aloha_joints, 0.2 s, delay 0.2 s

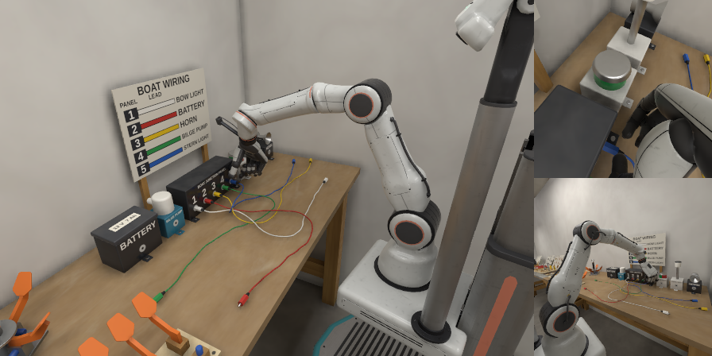R joints -5 22 88 -37 66 82, 722 30 868, 19 38 -91, 20 -92 -34, 14, tips 24 42 155, 25 92 157, 9 62 103, -14 57 91, -31 55 83. Torso joints 346. Base. Camera -109 814 1459, 58 -67 -46, -77 -64 -3
[-0.094, 0.378, 1.544, -0.654, 1.154, 1.427, 0.10, 0.024, 0.042, 0.155, 0.025, 0.092, 0.157, 0.009, 0.062, 0.103, -0.014, 0.057, 0.091, -0.031, 0.055, 0.083, 0.346, 0.000, 0.000, 0.000]

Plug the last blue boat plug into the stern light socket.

[-0.050, 0.263, 1.604, -0.770, 1.276, 1.505, 0.11, 0.024, 0.040, 0.155, 0.024, 0.093, 0.157, 0.009, 0.062, 0.105, -0.014, 0.057, 0.094, -0.030, 0.055, 0.084, 0.346, 0.000, 0.000, 0.000]
